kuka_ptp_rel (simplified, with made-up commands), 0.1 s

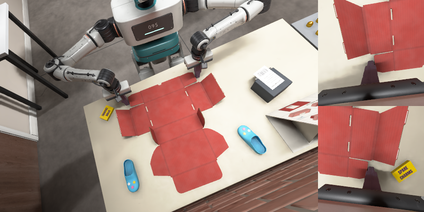R joints 93 64 -85 123 95 -96 56, 374 -264 839, 0 0 -100, 5 -100 0, 0. L joints 107 45 -101 126 101 -85 82, 349 156 839, 0 0 -100, 6 -100 0, 0. Torso joints 232. Base. Camera 846 -60 1673, -42 -4 -91, 27 95 -17

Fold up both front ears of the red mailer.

R: PTP_REL {A1 0.58, A2 -0.97, A3 0.44, A4 -0.10, A5 0.78, A6 -0.63, A7 0.96}
L: PTP_REL {A1 0.57, A2 -0.90, A3 0.72, A4 -0.51, A5 1.08, A6 -0.52, A7 0.42}
L: GRIP(0.1)
